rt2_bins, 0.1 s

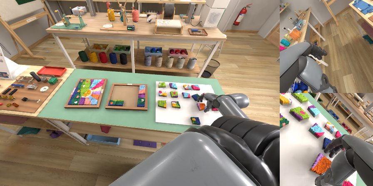R 228 -602 33, 0 0 -100, 89 -45 0, 64, tips 17 7 124, 27 88 124, 6 87 125, -13 40 66. L 483 477 309, 0 1 -100, -39 -92 0, 96, tips 17 13 122, 29 -106 123, 6 -107 125, -18 -107 121. Base. Head -31 50. Camera 116 -40 632, 54 -33 -77, -52 -85 0

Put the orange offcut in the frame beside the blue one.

0 128 128 128 128 128 128 102 128 128 128 128 128 128 128 128 128 128 129 127 128 128 128 128 128 128 0 128 128 128 128 128 128 128 128 128 128 128 128 128 128 128 128 128
